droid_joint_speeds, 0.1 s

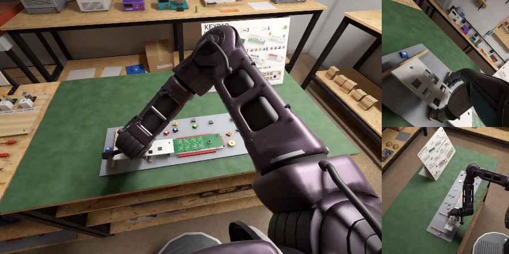R joints 100 12 -128 114 50 -74 130, 464 -7 56, 0 0 -100, 97 -24 0, 53, tips 13 5 104, 20 71 105, 5 71 105, -8 34 49, -18 33 44. Torso joints 724. Base. Head -24 52. Camera 121 -31 559, 57 -25 -78, -40 -92 0

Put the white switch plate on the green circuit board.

[0.14, 0.63, -0.31, 0.50, -0.40, 0.09, 0.00, 0.52, 0.000, 0.000, 0.000, 0.000, 0.000, 0.000, 0.000, 0.000, 0.000, 0.000, 0.000, 0.000, 0.000, 0.000, 0.000, 0.016, 0.000, 0.000, 0.00, 0.00, 0.00]
